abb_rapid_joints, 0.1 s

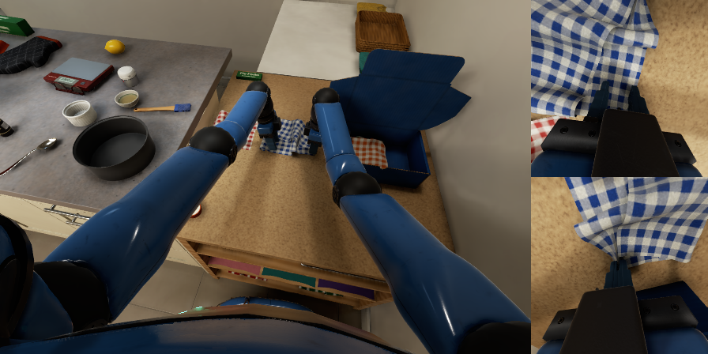R joints -11 51 45 0 -96 -68, 695 -102 26, 0 0 -100, 98 -20 0, 2. L joints -10 63 20 15 -81 -88, 714 49 22, -2 -26 -97, -99 10 0, 34. Torso joints 587. Base. Head 7 56. Camera 100 9 701, 55 7 -83, 12 -99 0
T_ROB_R: MoveAbsJ [-10.6,51.2,44.9,-0.2,-95.9,-67.6], vmax, fine, tool0;
T_ROB_R: g_MoveTo 2.3;
T_ROB_L: MoveAbsJ [-9.7,62.7,19.6,15.0,-81.4,-88.2], vmax, fine, tool0;
T_ROB_L: g_MoveTo 34.0;
Set_torso [587.0];
Set_base [0.0,0.0,0.0];
Set_head [6.8,56.1];

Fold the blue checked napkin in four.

T_ROB_R: MoveAbsJ [-9.9,50.4,46.8,-0.2,-97.4,-68.4], vmax, fine, tool0;
T_ROB_R: g_MoveTo 5.0;
T_ROB_L: MoveAbsJ [-9.7,62.5,19.8,15.0,-81.5,-88.2], vmax, fine, tool0;
Set_base [0.0,0.1,0.0];
